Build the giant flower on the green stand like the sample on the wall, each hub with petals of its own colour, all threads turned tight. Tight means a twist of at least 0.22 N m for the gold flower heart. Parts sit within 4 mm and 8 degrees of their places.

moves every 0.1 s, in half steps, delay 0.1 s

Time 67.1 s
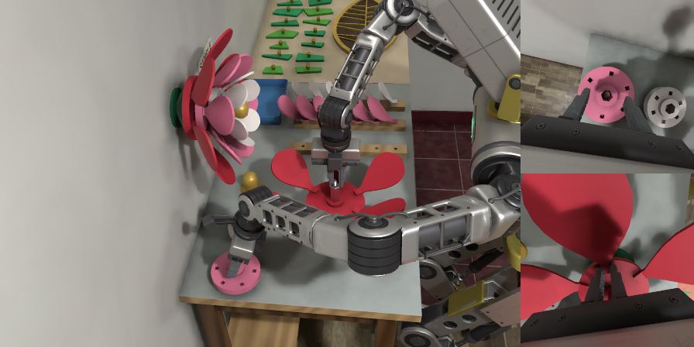C544 R525750494500600498599500486012e564667550 L461761446466594505514500599060e531689398

L496520501
L498512502
R500500500500502502510 L500506500500500500474
R500500500500502502507 L500502500
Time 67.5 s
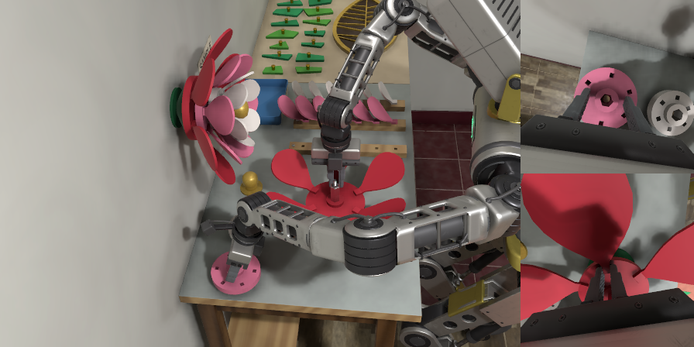C544 R525750494500600498599500486012e564667550 L460765447466594505514500599058e530690399

R500500500500500500500
hold
R500498500 L500498500
R500482500 L500484500500500500492e502488500
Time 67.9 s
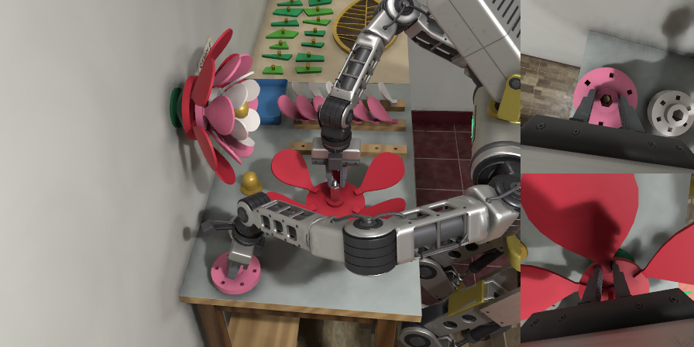C544 R525750494500600498599500486019e564667550 L460765447466594505514500599041e530690399

R500458500 L500466500e504480499
R500426500500494500500 L507450497
R502404502500484500500 L515442489500500502500
R506398510500476500500e529466517 L532426476
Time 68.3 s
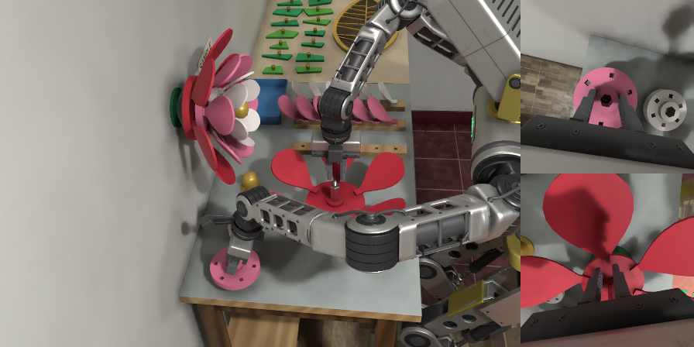C544 R525739494499600498599500489019e567662551 L461757446466594505514500599041e532686396

R517408524498466500500e531470527 L550412466501500504500
R538442553498456500500e538482561 L561402462
R556480584498446500511e543498593 L568402468500500502500
R564512600500444500500e551514607 L582412491500500502500
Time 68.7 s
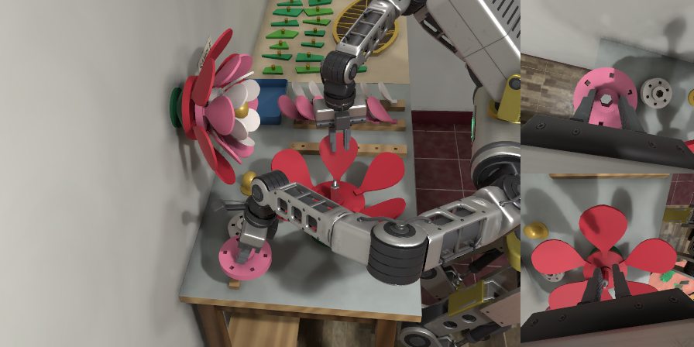C544 R530723502500600497598500517019e575658564 L472738439463593505514500599041e543679383

R565530604500446498500e555526606 L592426518
R567538605500448498500e560534601 L596448549
R567540605500448498500e569540599 L595468574
R568540603500448498500e577548590 L591486589499500496500
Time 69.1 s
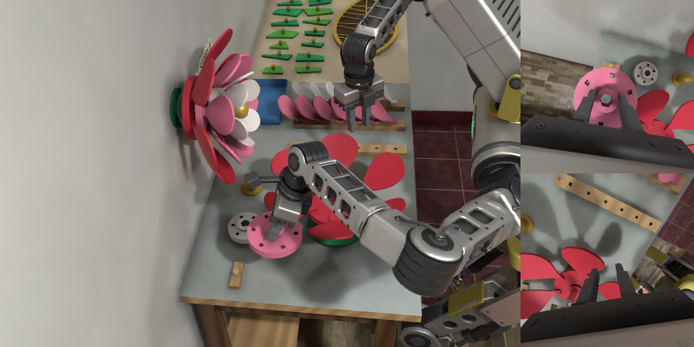C544 R544729525501600497584501555030e589665587 L491724445462592505514500599041e548673381

R568538603500448498500e586554584 L586494594
R566538602498448498500e594560576 L582500595501500496500
R565538604498448498500e601566565 L580498593501500496500
R567540605500448498500e609574554 L575500588
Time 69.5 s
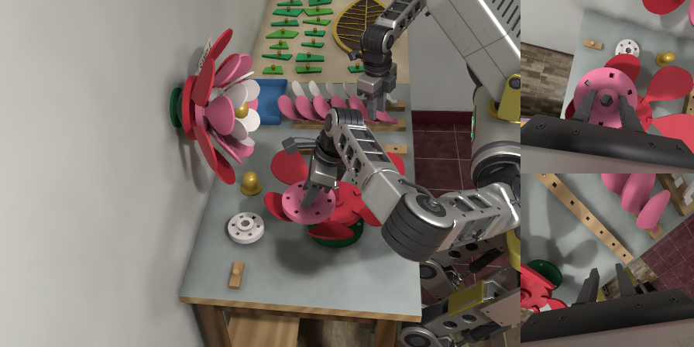C544 R558737547503600497557501582030e609678603 L509723465464593505514500599041e544664394

R566542602502448498500e613578543 L564500581500500498500
R562548593500452498500e603576524 L545508559500500498500
R552558581500458498500 L526514532
R534570552502472500500 L510516512
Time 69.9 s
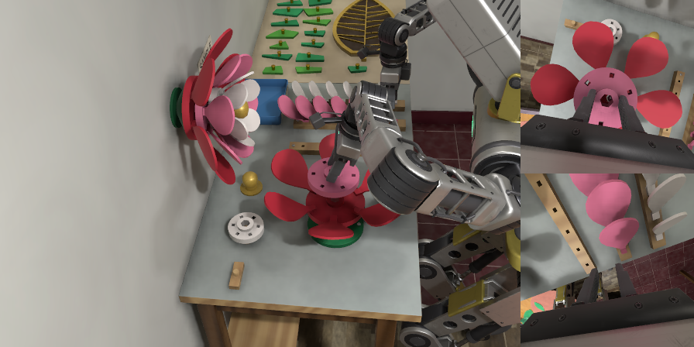C544 R571746568504600498524501597030e632694609 L521724480466594504513500599041e541658407

R515578526502488498500 L503512505
R504570509 L500508500
R502552502 L498504500
R502528500
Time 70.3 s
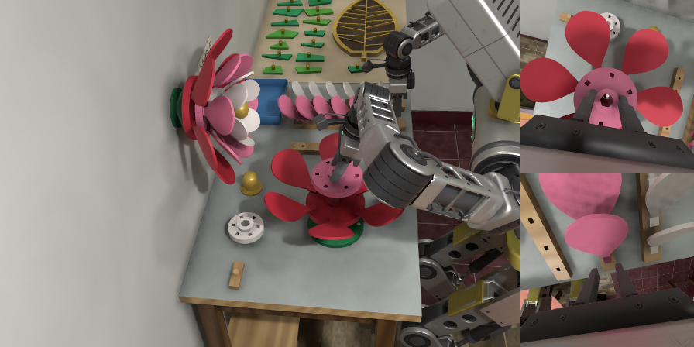C544 R575761573505600499515500599030e634699610 L522726481466594505514500599041e541659408

hold
hold
R500500500
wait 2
L500502500
L497504503
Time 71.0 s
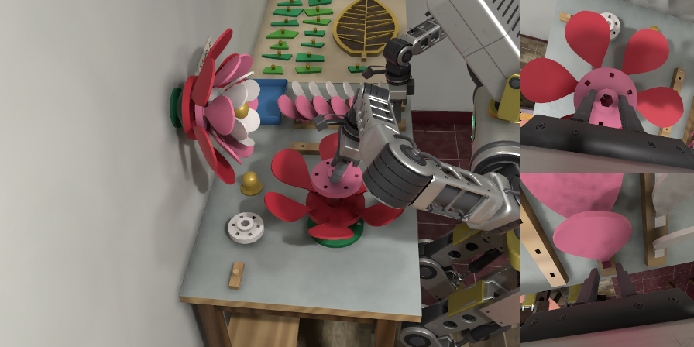C544 R575764573505600499515500599030e634699610 L522727481466594505514500599041e541659408

L495508505
L495508505
L500510502
L500510500
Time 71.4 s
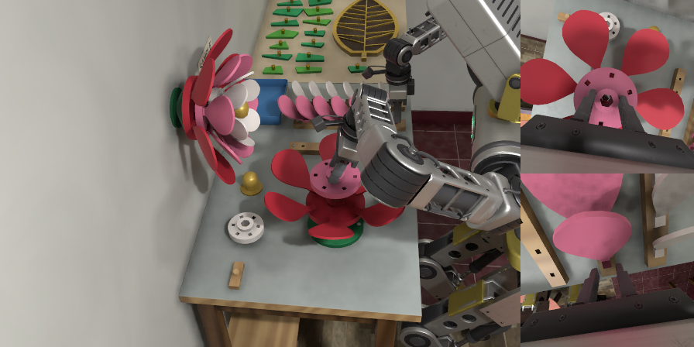C544 R575764573505600499515500599030e634699610 L521728482466594505513500599041e540659409

L500512500
L500512500
L500510500
L500510500
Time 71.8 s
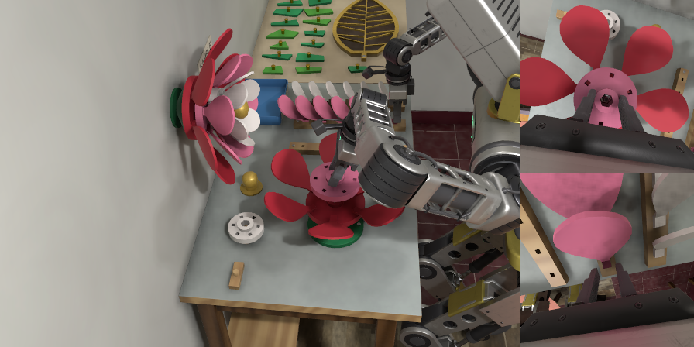C544 R575764573505600499515500599030e634699610 L521731482466594505513500599041e539660410

L500510500
L500512500
L502512500
L502512500
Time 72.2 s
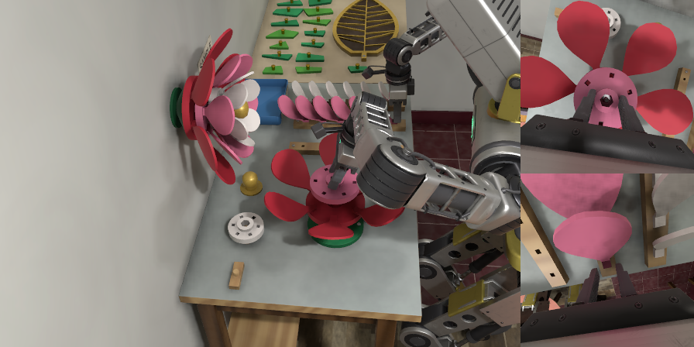C544 R575764573505600499515500599030e634699610 L521733482466594505513500599041e538661410

L500510500
L500510500
L500510500
L500510500
